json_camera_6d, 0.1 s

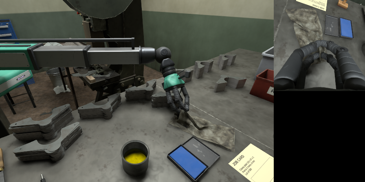R 190 74 630, 31 94 -16, -72 12 -69, 0, tips 18 -1 147, 18 8 148, -18 9 147, -18 -6 148. Camera 1220, -1 -86 -52
{"arm": {"position": [0.190, 0.074, 0.630], "rotation": [0.625, -0.323, -0.710, -0.718, 0.117, -0.686], "gripper": 0.000, "thumb": [0.018, -0.001, 0.147], "index": [0.018, 0.008, 0.148], "middle": [-0.018, 0.009, 0.147], "ring": [-0.018, -0.006, 0.148]}}

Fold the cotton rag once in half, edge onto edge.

{"arm": {"position": [0.183, 0.081, 0.630], "rotation": [0.696, -0.269, -0.666, -0.680, 0.051, -0.731], "gripper": 0.000, "thumb": [0.018, 0.025, 0.129], "index": [0.018, -0.031, 0.121], "middle": [-0.018, -0.029, 0.121], "ring": [-0.018, 0.032, 0.121]}}
